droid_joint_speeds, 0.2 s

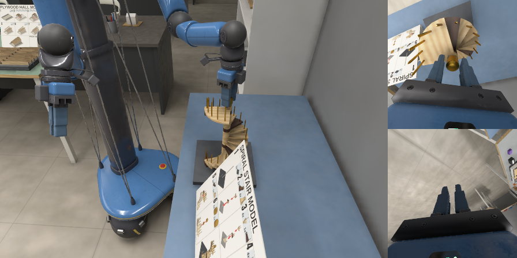R joints 26 -2 133 -16 -105 60, 395 -441 1119, 25 -43 -87, 96 -1 28, 16. L joints -19 34 73 0 -107 26, 601 39 1049, 1 0 -100, -13 99 0, 36. Torso joints 830. Base. Camera 994 -616 1544, -50 59 -64, 77 63 -2

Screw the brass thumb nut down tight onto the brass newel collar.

[0.00, 0.00, 0.00, 0.00, 0.00, 0.00, 0.83, 0.00, 0.01, -0.01, 0.00, 0.00, 0.02, 1.00, 0.000, 0.000, 0.000, 0.00]
